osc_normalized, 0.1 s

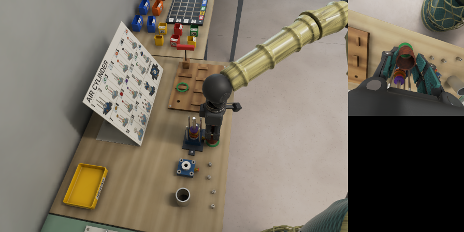R 580 -199 92, -1 0 -100, -33 94 0, 45. Base. Camera 403 276 921, 33 -46 -83, -86 -51 -7

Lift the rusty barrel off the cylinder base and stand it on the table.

[-0.003, 0.004, 0.003, 0.000, 0.000, 0.000, 0.38, 0.000, 0.000, 0.000]
